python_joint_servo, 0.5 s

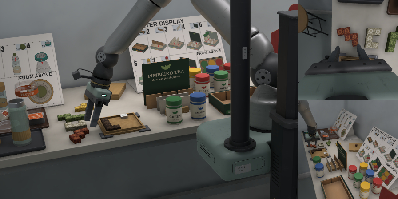R joints -40 40 18 101 7 26 128, 343 502 54, -5 35 -94, 99 15 0, 55. Torso joints 486. Camera -1214 718 692, 90 -25 -35, -28 -96 -6
arm.servo_j([-0.692, 0.690, 0.321, 1.768, 0.125, 0.456, 2.230])
arm.gripper.move(0.055)
torso.move(0.486)

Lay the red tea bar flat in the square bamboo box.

arm.servo_j([-0.547, 0.817, 0.505, 1.705, 0.189, 0.355, 2.036])
arm.gripper.move(0.065)
